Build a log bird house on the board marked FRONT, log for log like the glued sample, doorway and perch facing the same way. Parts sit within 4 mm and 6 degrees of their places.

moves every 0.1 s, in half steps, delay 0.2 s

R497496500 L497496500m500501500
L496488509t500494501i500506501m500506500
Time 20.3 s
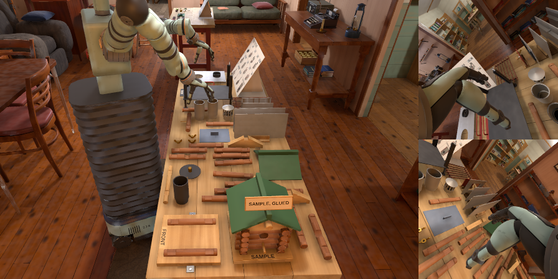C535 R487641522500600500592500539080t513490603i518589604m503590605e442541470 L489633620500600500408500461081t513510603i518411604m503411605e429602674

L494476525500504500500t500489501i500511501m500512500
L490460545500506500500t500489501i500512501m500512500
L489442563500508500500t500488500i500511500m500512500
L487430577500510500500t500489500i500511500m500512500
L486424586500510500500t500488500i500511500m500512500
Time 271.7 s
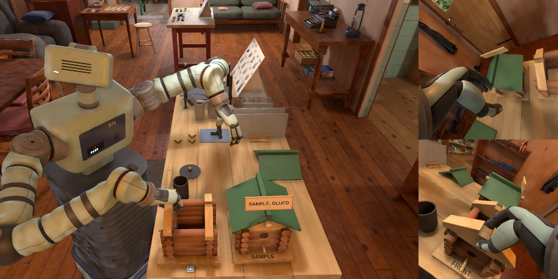C535 R469666398498594535600501504020t512521605i518554605m503554605e382643348 L512631440497600500429498570038t512486604i518436605m503436605e503607526

Rm500495498 L504486518500510497500
hold
L499496502
hold
R497498500t501510498
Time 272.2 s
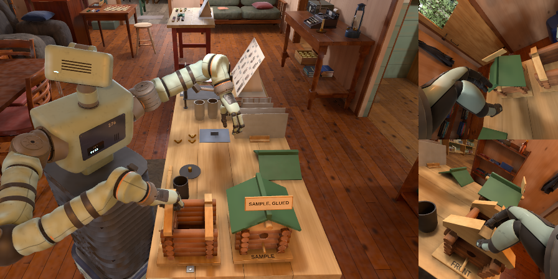C535 R469666398498594535600501504020t513522605i518554605m503554606e382643348 L515627446500600499439501580038t512486604i518436605m503436605e501608536

R497504500
R498512499498500499500
R498516499i500494499m500496499
R497518500
R497514500
R497508500t500509498i500495498m501497499
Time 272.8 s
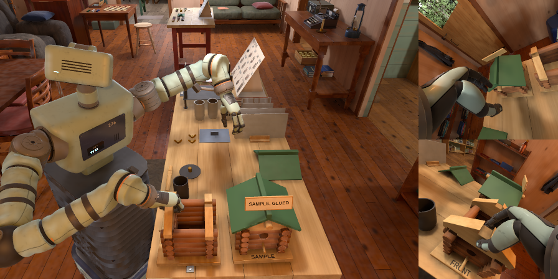C535 R469669398498594534600500504020t513521605i518554605m503554605e382644348 L515627447500600499439501579038t512486604i518436605m503436605e500608536

Rt500507499i500496499
Rt500506499i500497499
L497498500
R499500502m500498499
Rt500505499i500498499
Rt500502500i500499500m500499500
R497498500t500499500i500501500m500501500
Rt500499500i500502500
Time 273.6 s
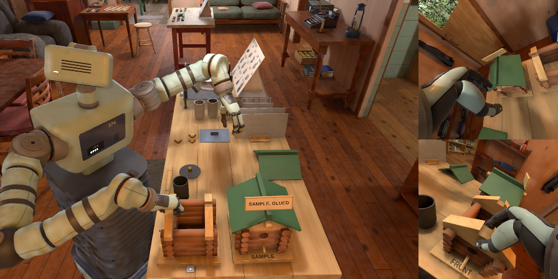C535 R469671397498594534600500504023t513520605i518555605m504555606e381646348 L515627446500600499439501579038t512486604i518436605m503436605e500608536

Rt500498500i500502500m500502500
Rt500498500i500503500m500503500
Rt500495500i500506500m500507500
R499486502t500494500i500508500m500509500
R499476502
R497464500t500498500
R495452507
R493442534496500499500
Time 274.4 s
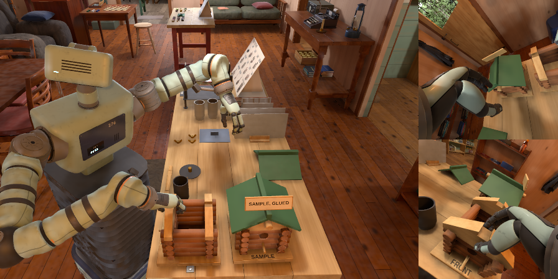C535 R469668398498594534600500504038t512514605i518564605m504564606e382643348 L515627446500600499439501579038t512486604i518436605m503436605e500608536

R489442563490500500500
R485468593486502500500e556468518
R484500612484502498500
R481522616484500498500
R479532615484500498500
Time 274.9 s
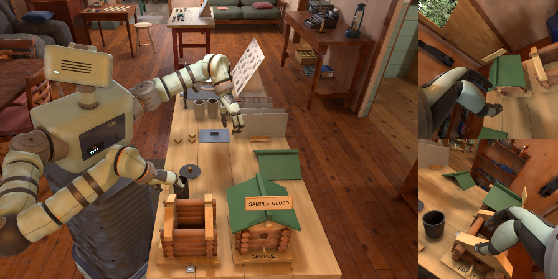C535 R467658410499596528600500503038t512514605i518564605m504565606e389635350 L515627446500600499439501579038t512486604i518436605m503436605e500608536

R477538611486500500500
R474542609486500500500
R473548606486502500500
R473554603486502500500
R474566592486500500500e570518594
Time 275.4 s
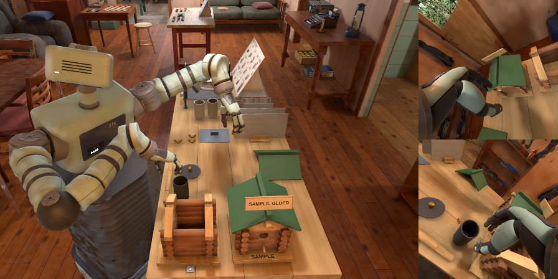C535 R462668440499599513600500503038t512514605i518564605m504565606e413629364 L515627447500600499439501579038t512486604i518436605m503436605e501608536

R477578577488500499500
R482582553494500498500
R488578531497500500500
R493562513
R495542504
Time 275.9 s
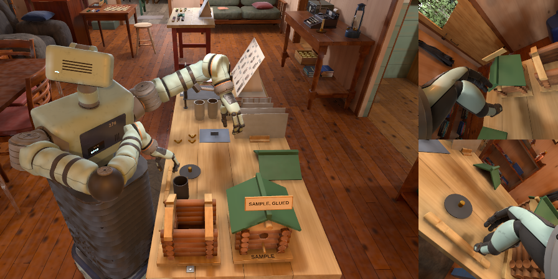C535 R456688463500600501600500502038t512514605i518564605m504565606e430634388 L515627447500600499439501579038t512486604i518436605m503436605e501608536

R497520500501500498500
R497504500
hold
hold
R497508498498498499500t500505500i500497500m500496500
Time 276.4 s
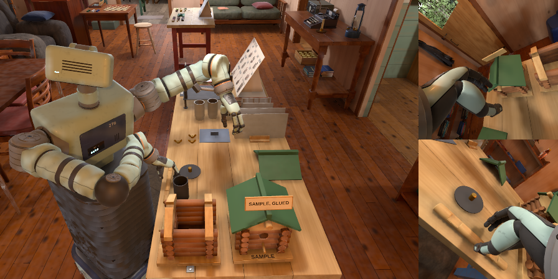C535 R456698465500600500600500502038t512514605i518564605m504565606e430642390 L515627447500600499439501579038t512486604i518436605m503436605e501608536

R495522497t500505499i499498500m500498499
R495528497t501512498i499494499m500496499
R496528499t500502500i500499500m500499500
R497522500t501508498i500495499m500497499
R497514500t500497500i500499500m500499500
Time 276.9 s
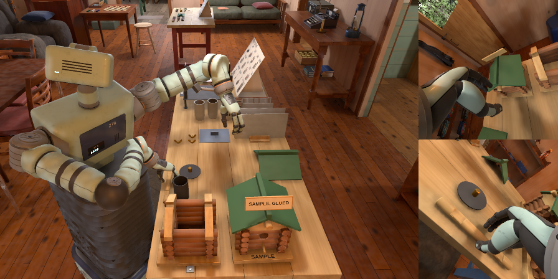C535 R455703464500600500600500502028t513521604i517561605m504562605e430645390 L515627447500600499439501579038t512486604i518436605m503436605e501608536

Rm500498500
hold
hold
R498498499t500503500i500496500m500496500
R498500499m500495500
hold
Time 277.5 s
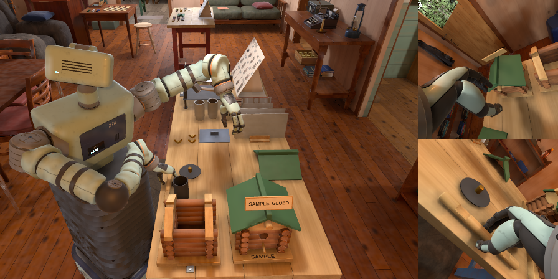C535 R455706464500600500600500502027t513520604i517559605m504560605e429648390 L515627447500600499439501579038t512486604i518436605m503436605e501608536

Rt500503500i500496500m500495500
hold
R497492500t500503500i500497500
R497472500t500502500i500499500m500500499
R497446498t500508498i500496499m500498499
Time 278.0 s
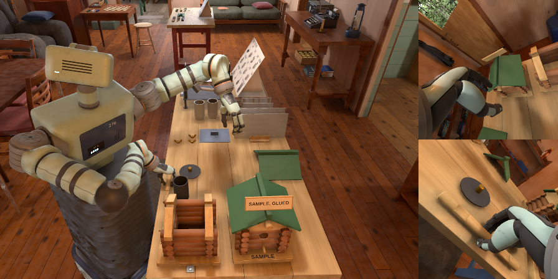C535 R455707464500600500600500502018t513523604i517554605m504554605e429648390 L515627447500600499439501579038t512486604i518436605m503436605e501608536

R498416496500498500500t501514496i500492497m500496498
R501392491500494500500t501515495
R507380480500484500500t501515496i500490497m500494498
R513382465500474500500t501514496
R521402443500462500500
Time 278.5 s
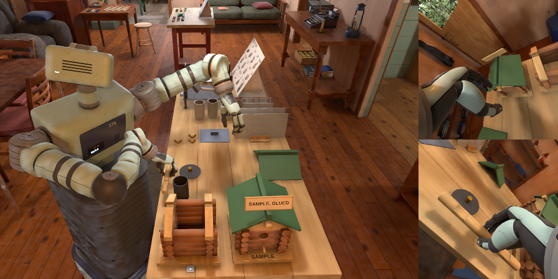C535 R456687463500600500600500506015t513525604i518553605m504553605e429632385 L515627447500600499439501579038t512486604i518436605m503436605e501608536

R527426428499452502500e438516411
R532446420499446502500
R532458420500444500500
R532464420500446500500
R532466420498446499500
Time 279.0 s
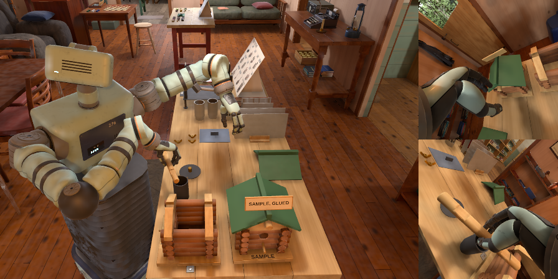C535 R462666447500600499591501541015t513525604i518552605m504553605e417631368 L515627446500600499439501579038t512486604i518436605m503436605e501608536

R531470422498444499500e478526482
R530474420497444500500e492522494
R531478419497446500500
R531478422498446499500
R530482423497444500500
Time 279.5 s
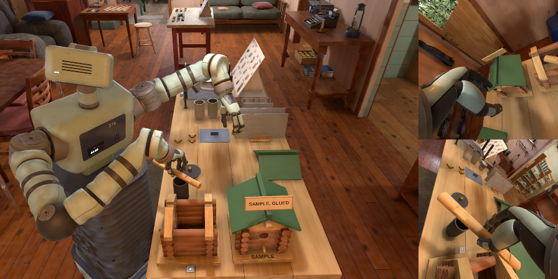C535 R471658425500600499558501581015t513525604i518552605m504553605e408637360 L515627447500600499439501579038t512486604i518436605m503436605e501608536

R530488423497446500500
R528502429497450500500
R524518439496456499500
R515530462496472499500
R506534482496486499500
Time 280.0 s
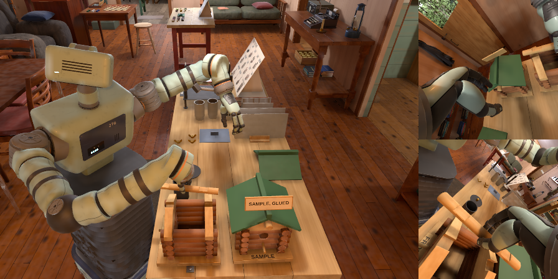C535 R480655404500600499511501599015t513525604i518552605m504553605e414635365 L515627447500600499439501579038t512486604i518436605m503436605e501608536

R499522494
hold
hold
hold
R497504500499500502500
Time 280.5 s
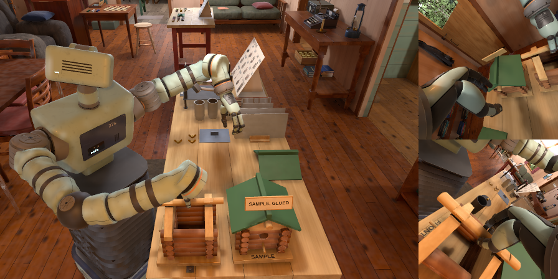C535 R483662399501600498497502600015t513525604i518552605m504553605e417637368 L515627447500600499439501579038t512486604i518436605m503436605e500608536

R497512500499502504500
R497516500
R497514500500500503500
R497510500
R497506500
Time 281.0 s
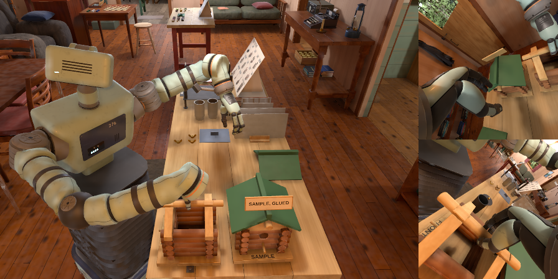C535 R483665399498600497498503600015t513525604i518552605m504553605e417638369 L515627447500600499439501579038t512486604i518436605m503436605e500608536

R497502500
hold
Rt502515495i499491497m500495499
hold
Rt502511497i499493498m500496499 L499498502500502500500t500498500i500503500m500502500
R497498500t500504499i500498499m500499499 L509508511501504498500t501497500i500502500m501500500
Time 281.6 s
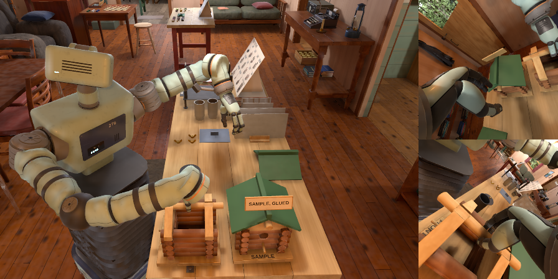C535 R483667399498600498498502600015t513525604i518552605m503553605e417639369 L515627447500600499439501579038t512486604i518436605m503436605e501608536

R497496500t500499500i501500500m500500499 L523522523502508497500t501491499i500506499m500503500
Rt500499500i501501500m500501500 L541538539502514497500t500497500i500502500
R497496500t500498500i500502500m500502500 L556552552502518494500t500494500i500505500
R497490500t500498500i500503500m500503500 L563560560503520492500t500502501i500499501
R496480499t500494500i500507500m500507500 L566562562503522492500t500496500i500503500m500501500
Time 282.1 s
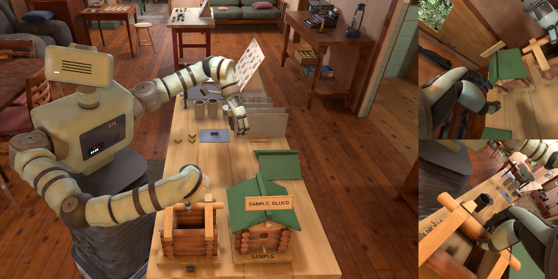C535 R483667399498600498498502600018t513523604i519554605m503554605e417639369 L522634453502600501446501584029t513481604i518440605m503438605e499611541

R492466497500502500500t500494500i500507500m500507500 L568562563503522492500t500502500i500498500
R483458493500506500500 L567564565503522492500
R459460475500520500500 L567564565503522492500
R431466456501536498500 L566564562503522492500
R413476443501544498500 L566564562504524491500
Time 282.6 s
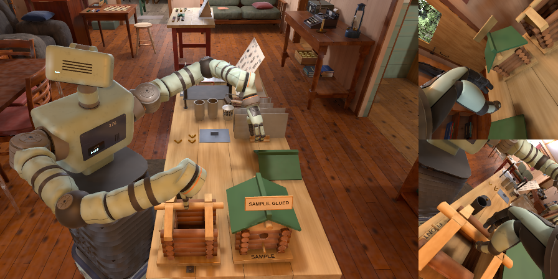C535 R481660397498600497502503600031t513517604i518561605m503561605e416635368 L542653470509600501465502594028t513481604i518440605m503439605e494616554

R406484438501548498500 L566564562504524491500
R406488438503550500500 L568564563504522491500
R405490440503550500500 L566564562504522491500
R405490440502550501500 L558560556503520492500
R406488438502548501500 L550552548503516492500e520540472
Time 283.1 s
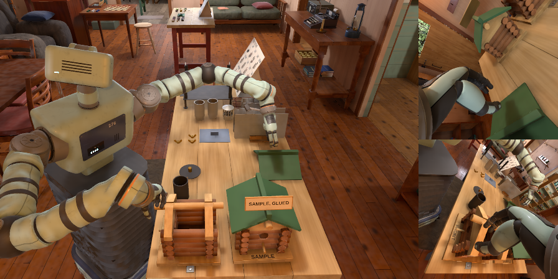C535 R458655382500600498544502590032t513517604i518562605m503562605e387636349 L562671488516599501486501599029t513482604i518440605m503439605e495624555

R415490444503544500500 L533540533502512494500e520530472
R426492452502538501500 L519528518502508497500
R444492465500528500500 L507514507
R463494476500518500500
R481496489 L498496499501500498500
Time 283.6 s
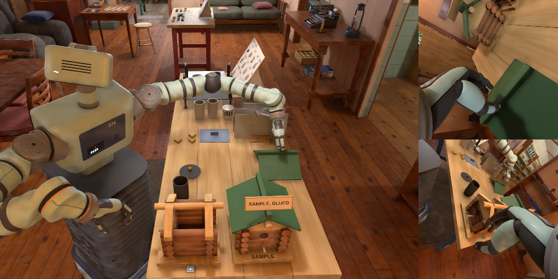C535 R436652368500600499576500565032t513517604i518562605m503562605e353631345 L572684498520598500498500600029t513482604i518440605m503439605e499633550

R492498497502502501500
hold
hold
hold
hold
L496496499
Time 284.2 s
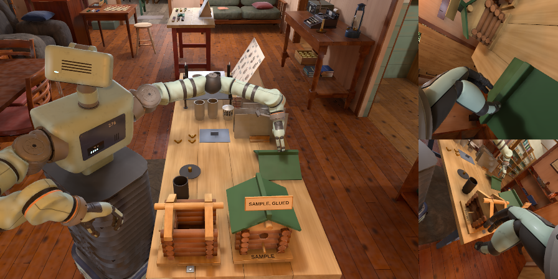C535 R433652365500600500580500560032t513517604i518562605m503562605e346628346 L573684497520598501498500600029t513482604i518440605m503439605e499633549

hold
hold
hold
L497508500
L498520503498498499500
L498526503
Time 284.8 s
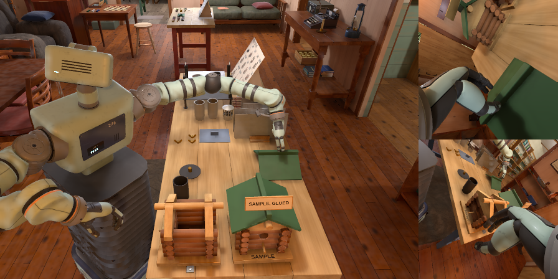C535 R433652365500600500580500560032t513517604i518562605m503562605e346629346 L572684497520598501498500600029t513482604i518440605m503439605e499633549

L498526503
L497518500
L497512500
hold
hold
